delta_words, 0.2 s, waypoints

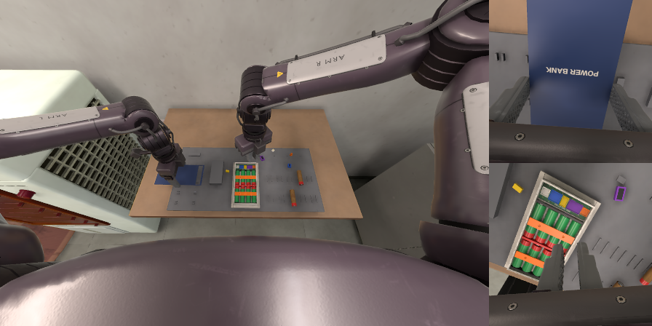R 29 489 327, 0 100 -1, 85 0 52, 14. L -249 557 297, 0 100 0, 2 0 100, 87. Base. Head 0 58. Camera 625, 0 85 53, 100 0 0

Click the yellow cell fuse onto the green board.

R left 74 down 55 away 8 ccw 36 L right 0 close 4 B500500500
